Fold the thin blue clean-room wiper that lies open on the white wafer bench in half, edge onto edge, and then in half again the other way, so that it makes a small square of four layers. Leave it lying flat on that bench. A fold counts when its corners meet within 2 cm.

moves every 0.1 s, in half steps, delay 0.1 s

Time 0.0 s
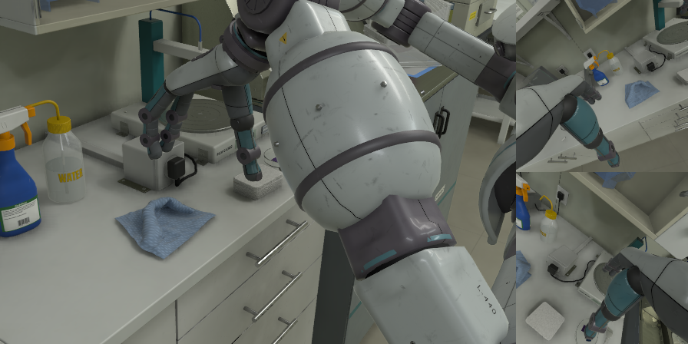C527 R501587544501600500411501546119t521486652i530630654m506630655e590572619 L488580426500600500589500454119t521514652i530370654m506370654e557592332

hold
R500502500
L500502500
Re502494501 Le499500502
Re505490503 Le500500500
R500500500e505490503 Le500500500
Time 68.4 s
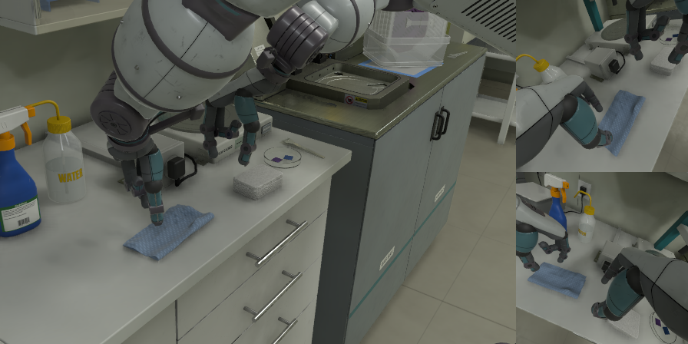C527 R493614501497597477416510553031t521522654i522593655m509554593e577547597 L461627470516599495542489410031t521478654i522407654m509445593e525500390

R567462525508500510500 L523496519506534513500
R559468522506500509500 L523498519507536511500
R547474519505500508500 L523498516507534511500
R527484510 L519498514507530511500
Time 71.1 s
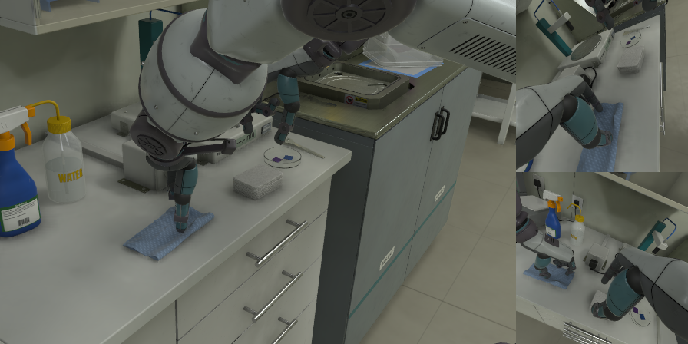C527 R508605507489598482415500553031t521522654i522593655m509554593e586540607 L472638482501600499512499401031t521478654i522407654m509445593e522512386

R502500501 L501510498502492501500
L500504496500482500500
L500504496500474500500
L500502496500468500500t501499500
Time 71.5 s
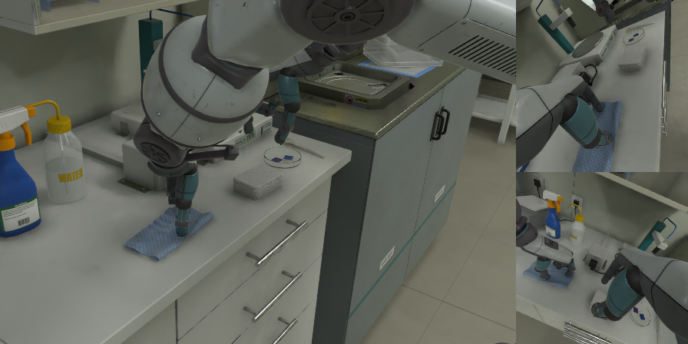C527 R508605507489598482415500553031t521522654i522593655m509554593e586540607 L472639482500600500518499402031t521477653i522407654m509445593e522511386

L499502494500464500500i499500501
L498502492500462500500
L498502492500460500500
L498504492499460502500
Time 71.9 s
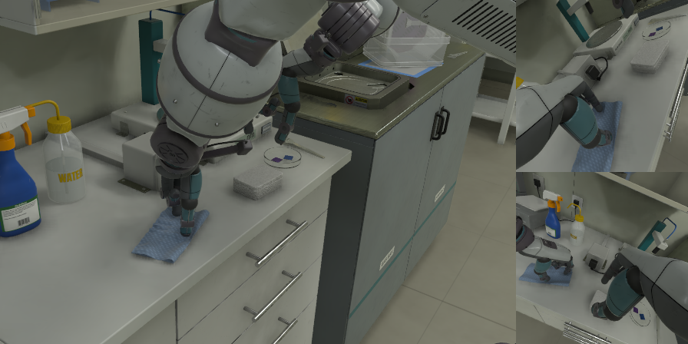C527 R508605507489598482415500553031t521522654i522593655m509554593e586540607 L472639481501600500541500409030t521477653i521407655m509445593e523503393

L500504493499462502500
L498504492497462501500
L498502492498462499500t500501500
L497502493500460500500e503478542
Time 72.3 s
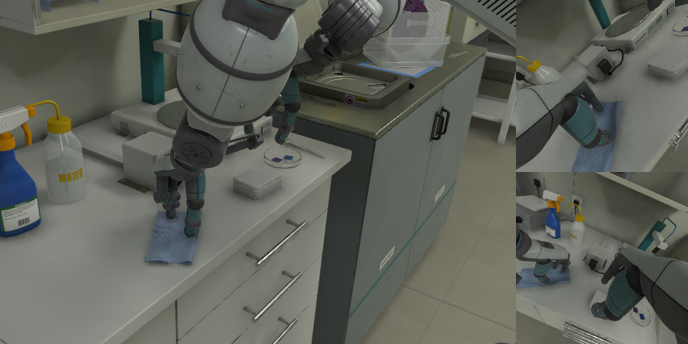C527 R508605507489598482415500553031t521522654i522593655m509554593e586540607 L471639479500600500565500424030t521476653i521407655m509445593e524494404

L498502492500460500500i500500499e501492517
L499502490497462501500e500496512
L498502492497462501500e498498511
L499502494498462499500e498502508
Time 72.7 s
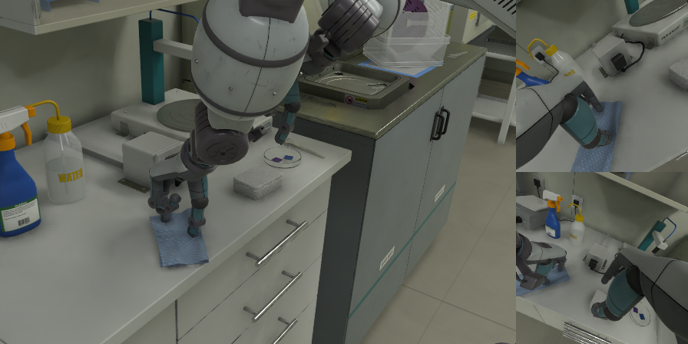C527 R508605507489598482415500553031t521522654i522593655m509554593e586540607 L471639478500600500583500444030t521477653i522407654m509445593e524491409

L500502493500462500500e497504505
L498502492499462502500e496506507
L498502492499460502500t501500500e493510503
L500502493500462500500e491518495
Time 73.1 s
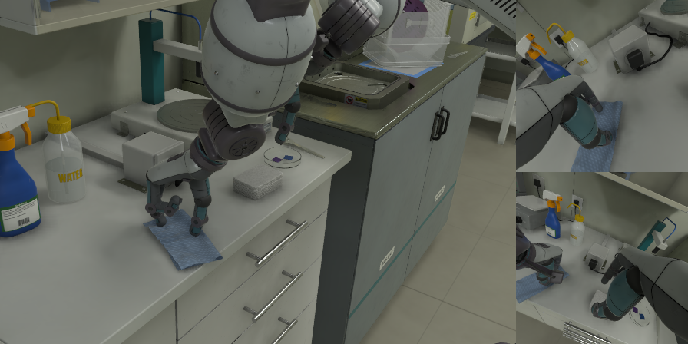C527 R508605507489598482415500553031t521522654i522593655m509554593e586540607 L470639476500600500595500469030t521477653i522407654m509445593e524491410

L499502494500464500500e491522485
L497502493500464500500e489528484
L497502493500470500500i500500501e490530475
L498502496500476500500e490532475
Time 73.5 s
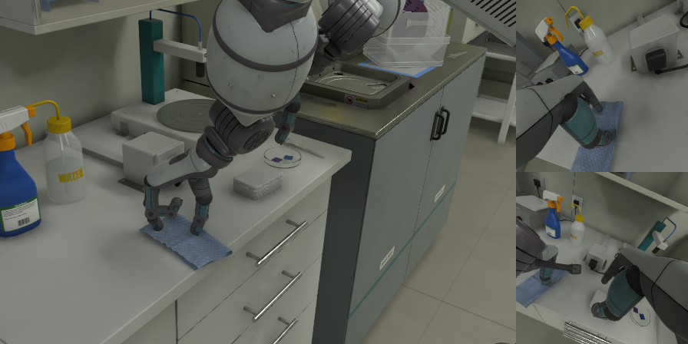C527 R508606507489598482415500553031t521522654i522593655m509554593e586541607 L470640475501600500600499495030t521477653i522407654m509445593e522495407

L498502496499486502500
hold
Le498504499
L499502502
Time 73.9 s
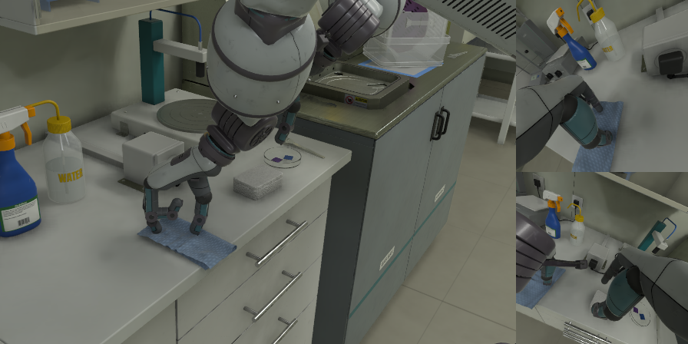C527 R508605507489598482415500553031t521522654i522593655m509554593e586540607 L470639474500600500600500507030t522477653i522407655m509445593e521499404

hold
Lt499500500
L499500502
L502490501500504504500i499499499e502510473
L504478500499506509500e505524447
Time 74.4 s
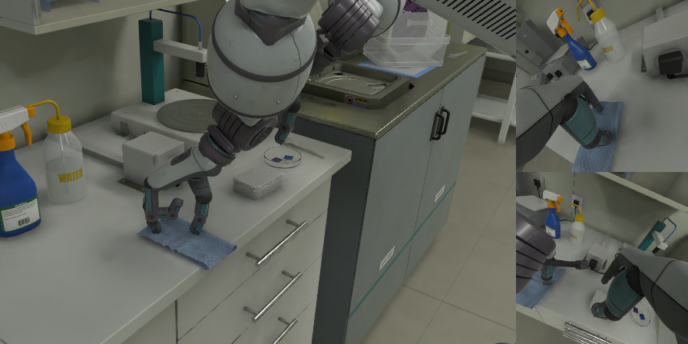C527 R508605507489598482415500553031t521522654i522593655m509554593e586540607 L470639474500600500600500507030t521477653i522407655m509445593e521499403

L510468495501510514500e511528425
L518464490500512519500e515528422
L529472480503516523500t500496500i500503500m500500499e520530418
R500500500 L537484471503520525500t500499500i500501500m499500500
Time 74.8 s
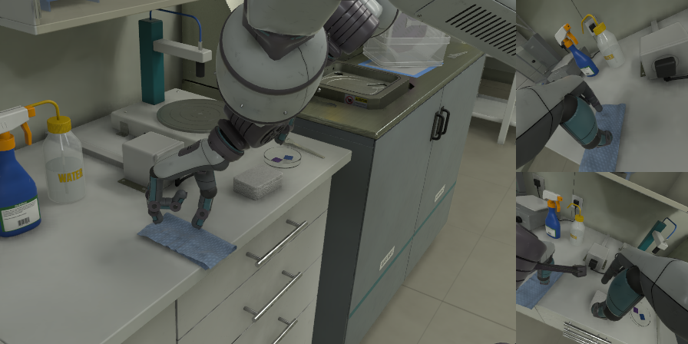C527 R508605507489598482415500553031t521522654i522593655m509554593e586541607 L472634473491600500600509501031t521477653i521406654m509445593e523504391

L544494463504522528500t500498500
L548498459506522529500t501495499i501504500m500500498
L549502458507524528500t501500500i500499500m500500501
L549502458507524528500t500497500i500503500m500500499e546562402
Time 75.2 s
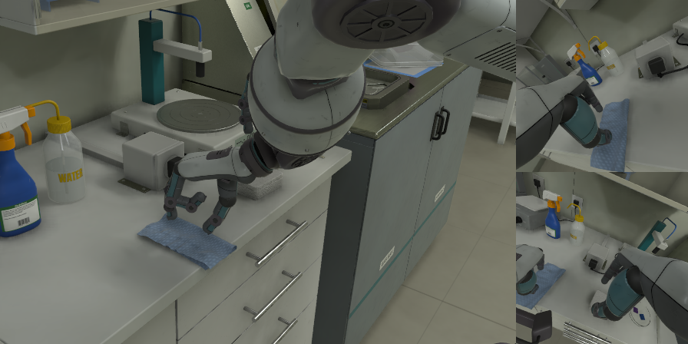C527 R508606507489598482415500553031t521522654i522593655m509554593e586541607 L479631466472596505595528487027t521474653i522408654m508445592e528512373

L548504459506524529500t500502500i499500500m500500501e552564400
L545508464506524529500i500501500e556572405
L538518472508522529500m500500501e551578416
L529532480511522528500
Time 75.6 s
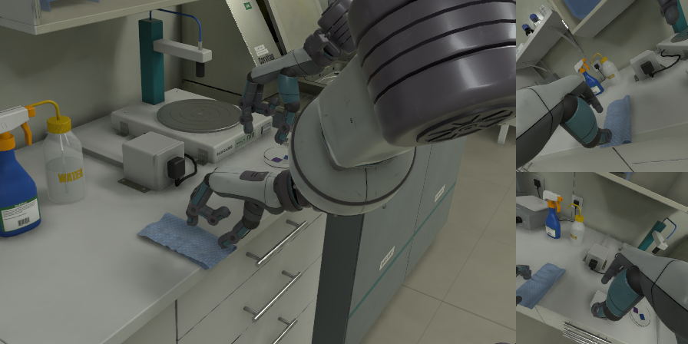C527 R508605507489598482415500553031t521522654i522593655m509554593e586540607 L488631459455588515584547474026t522474653i522409654m508446592e538525353

L520540486514522527500
L515548491512522526500
L512546496514520527500
L508544498514518527500
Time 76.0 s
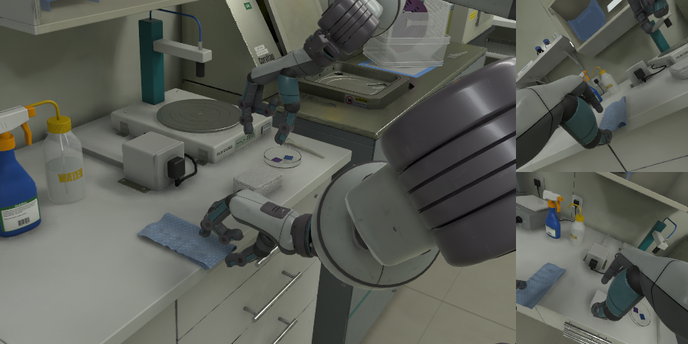C527 R508606507489598482415500553031t521522654i522593655m509554593e586540607 L492637456442576529569565467027t521475653i522409654m508446592e545541343

L498536503513514524500
L487524511511510521500
L479514515509506515500
L479506515507502511500
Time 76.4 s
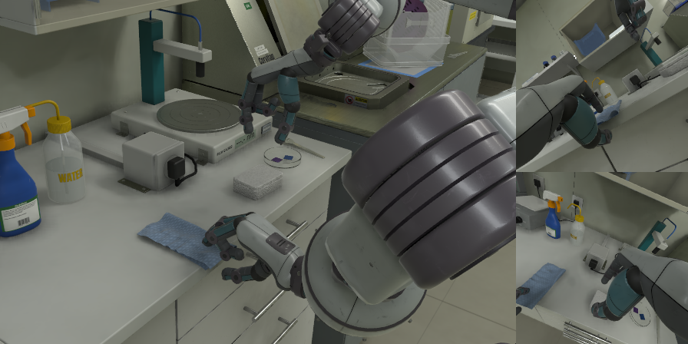C527 R508605507489598482415500553031t521522654i522593655m509554593e586540607 L491643457433562541553578467027t522475653i522409654m508446593e538548349

L487502511
L495500504501500503500
hold
L500500500
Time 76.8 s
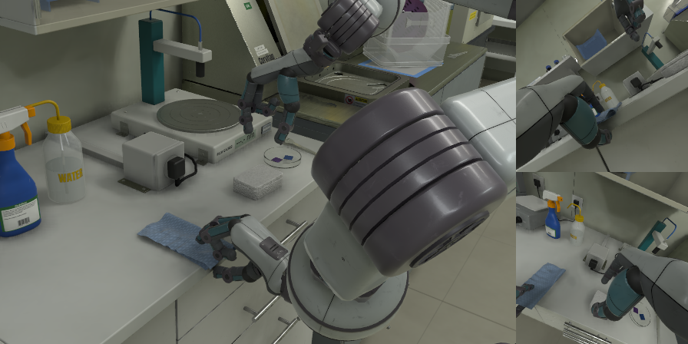C527 R508605507489598482415500553031t521522654i522593655m509554593e586540607 L488644460431557543549582469027t521475653i522409654m508446593e534549353

Lt500501500
L502498501t500500501
L503496499t500496500i500503500m500500499
L504496498t500494499i500505499m500500496
